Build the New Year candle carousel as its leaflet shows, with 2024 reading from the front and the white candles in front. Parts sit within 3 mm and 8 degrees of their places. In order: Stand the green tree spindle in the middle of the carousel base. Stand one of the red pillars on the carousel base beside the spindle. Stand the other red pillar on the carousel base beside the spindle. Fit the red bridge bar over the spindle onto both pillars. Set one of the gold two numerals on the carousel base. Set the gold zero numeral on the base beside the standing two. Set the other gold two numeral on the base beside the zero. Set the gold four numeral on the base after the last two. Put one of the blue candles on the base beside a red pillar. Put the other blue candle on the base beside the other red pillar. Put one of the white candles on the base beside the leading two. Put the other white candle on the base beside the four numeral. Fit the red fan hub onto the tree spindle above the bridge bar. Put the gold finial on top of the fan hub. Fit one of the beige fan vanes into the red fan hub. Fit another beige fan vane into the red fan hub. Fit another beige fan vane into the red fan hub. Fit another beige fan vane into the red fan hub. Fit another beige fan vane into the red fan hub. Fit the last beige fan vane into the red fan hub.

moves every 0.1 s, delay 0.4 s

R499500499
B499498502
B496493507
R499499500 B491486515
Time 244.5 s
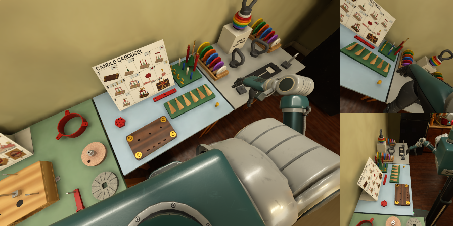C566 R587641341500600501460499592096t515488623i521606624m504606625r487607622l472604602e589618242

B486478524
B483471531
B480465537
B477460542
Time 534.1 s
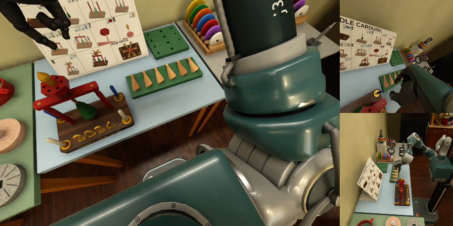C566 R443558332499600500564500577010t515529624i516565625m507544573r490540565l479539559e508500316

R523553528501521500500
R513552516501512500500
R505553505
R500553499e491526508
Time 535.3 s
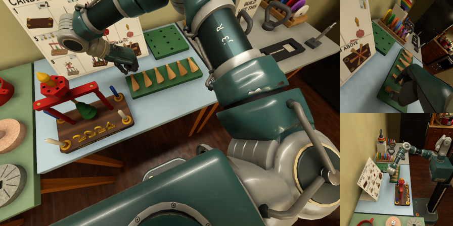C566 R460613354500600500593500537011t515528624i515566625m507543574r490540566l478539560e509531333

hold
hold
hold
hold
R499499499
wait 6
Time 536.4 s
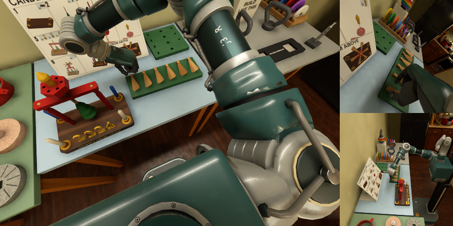C566 R459613354500600500593500537011t515528624i515566625m507543574r490540566l478539560e508532333

R499506498
R499512497500501500500t500502500i500497500
R499516498t500503499l500500499
R499514499t500505499i501494499m500500497r500500497l501500497
R499509498t500499500i500499499m499500500r500501500l501500500
R500503498t500503500i500496499m500500499r500500499l500500499
Rt500499501i500502501m500500502r500500502l500500501
Rt500501500i500499500m500500501r500500501
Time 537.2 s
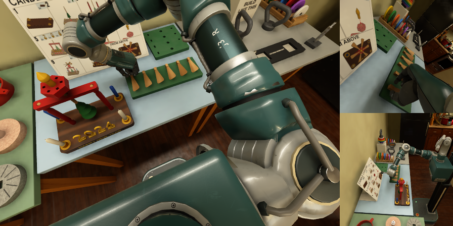C566 R459618354500600500593500536008t515530624i515563625m507543574r490540566l478539559e507535333

Rt500499501i500502501l500500501
Rt500504500i500496500
hold
Rt500505500i501495500
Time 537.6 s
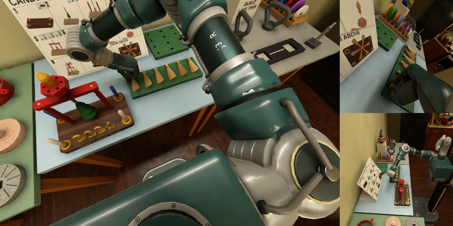C566 R459620353500600500593500536005t515532624i516561625m506543574r490540566l479539559e507536333

Rt500501500i500499500
Rt500504498i501495498m500500499r500500498l501500499
Ri501494498m500500497r500500497l501500497
Rt501506498i501493498r500500497
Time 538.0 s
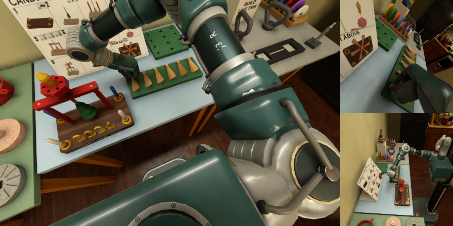C566 R459620353500600500593500536002t515534625i516559626m506543574r490540566l478539559e507536333

Rm500500497r500500497l500500497
Rt500506499m500500497r500500497
Rm500500497l500501498
Rm500500497r500501498
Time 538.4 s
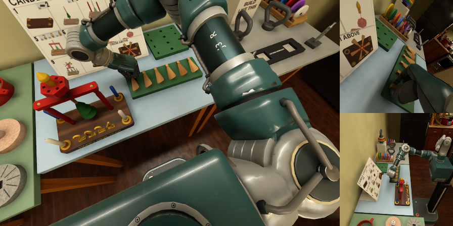C566 R459620353500600500593500536001t515535624i516558625m506543571r490540563l479539557e507536333

R499496499
R499489499
R498476498500499500500e501485497
R497462494500496499500e503477495
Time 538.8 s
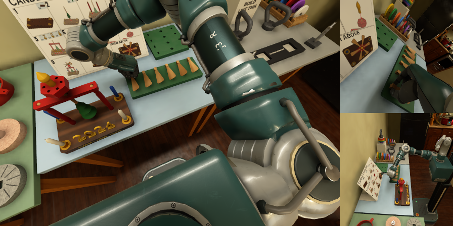C566 R459620353500600500593500536001t515535624i516558625m506544568r490541560l479540554e507536333

R493453488500488499500e504470492
R488450479499479499500e504466489
R483448472499472499500
R479448467499467499500
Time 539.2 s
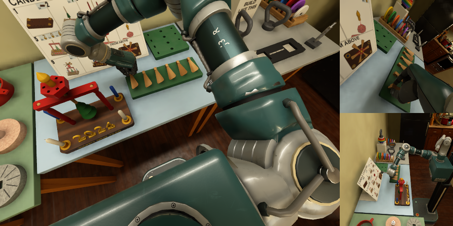C566 R458609352500600500592500540001t515535624i516558625m506544567r490541560l479540554e508530332

R478449466499465499500
R478450465499464499500
R478450465499464499500e507471484
R478450465499465499500e508473484
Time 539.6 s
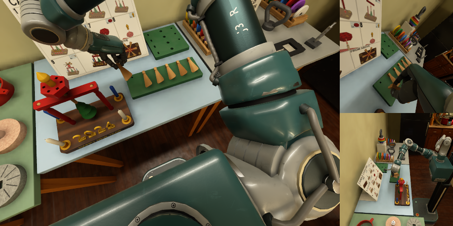C566 R452590343501600499572499569001t515535624i516558625m506544567r490541560l479540554e510516327

R478456465499465499500e507479487
R478468465499464499500e505487492
R479482466500465499500e503494496
R480494467500467499500
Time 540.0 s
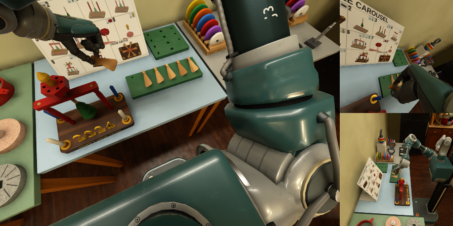C566 R443569328504600500529499596001t515535624i516558625m506544567r490541560l479540554e513503320

R484504472500473500500
R489510480500481500500t502506498i501495498m500500499r499501499l500501499
R494511489499490500500
R498506495499496500500
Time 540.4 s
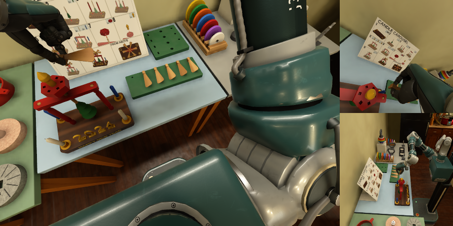C566 R433560313506600503474499597001t515535624i516558625m506544567r490541560l479540554e514500318

hold
hold
R500500499
hold
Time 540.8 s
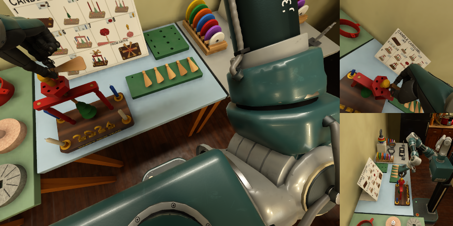C566 R431563310505600503462499592001t516535624i516558625m506544566r490542559l478541553e513502319

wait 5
R500503498501499500500
R501505498
R501506498
R500505499
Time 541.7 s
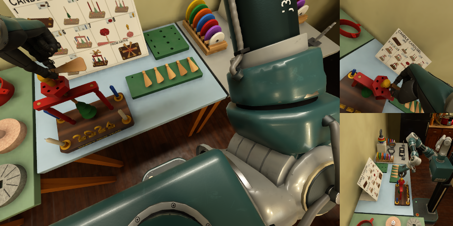C566 R431563310505600503462499592001t516535624i516558625m506544566r490542559l478541553e513502319

R499505499
R499505498
R500503498
hold
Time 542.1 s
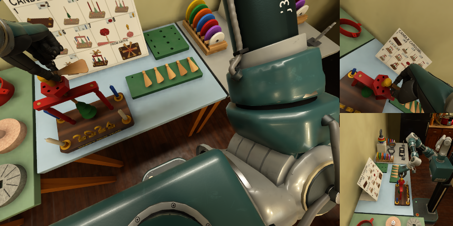C566 R432565310505600504461499592001t516535624i516558625m506544566r490542559l478541553e513503320

R500500499
hold
hold
R500502499
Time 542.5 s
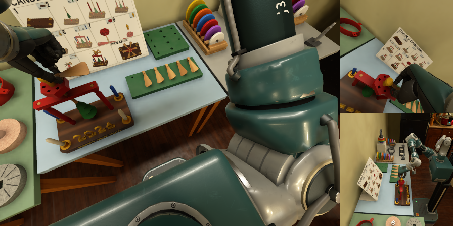C566 R432567309505600504461499592001t516535624i516558625m506544566r490542559l478541553e512503320

R500504499t500505499
R500505499
R499504499
hold
R500501498
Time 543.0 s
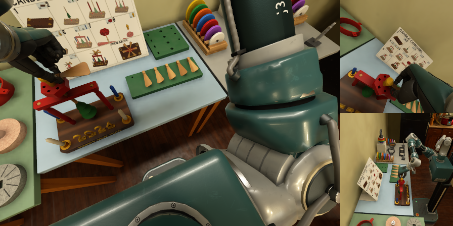C566 R432568310505600504461499592001t516535624i516558625m506544566r490542559l478541553e512504320

hold
hold
hold
Rt500504499i500496499
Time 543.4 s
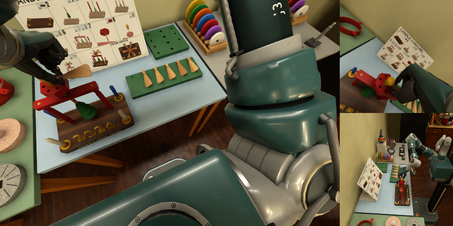C566 R432569310505600504461499592001t516535624i516558625m506544566r490542559l478541553e512504321

Rt500501500i500499500
Rt500499500i500501500
Rt500499500i500501500
Rt500498500i500502500
Rt500498500i500502500
hold
Ri499502500m500500502r500500502l500499502
Rt500499500m500498504r500500503l500499504
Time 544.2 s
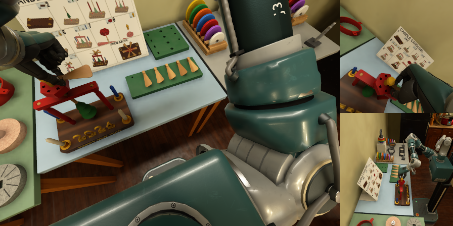C566 R432569310505600504461499592003t515533624i516559625m506544566r490542559l478541553e512504321

Rm500498504r500501504l500500503
Rm500499503r500500503l500500502
Rm500500502l500500501
Rr500500501
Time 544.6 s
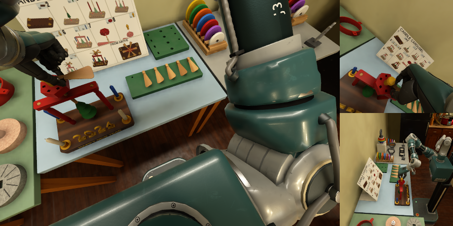C566 R432569310505600504461499592006t515532624i516562625m506544568r490542560l478541555e512504321

R500498499m500501502r500500501l501500501
R500492499
R500486500500499500500t500497500i500503500r500499501e504493496
R502482502500496500500m500501501l500499501
R506483506500493500500m500501501r500499501
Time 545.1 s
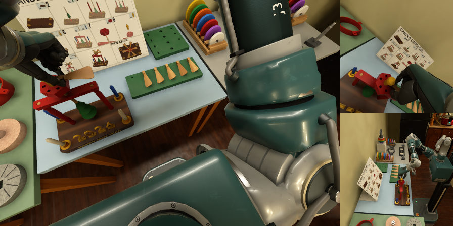C566 R432569310505600504461499592006t515531624i515562625m507542572r490542564l478540558e512504321

R514489516500485500500r500499501
R522495526499476501500
R528499534498469501500
R532502538498466501500e570534524
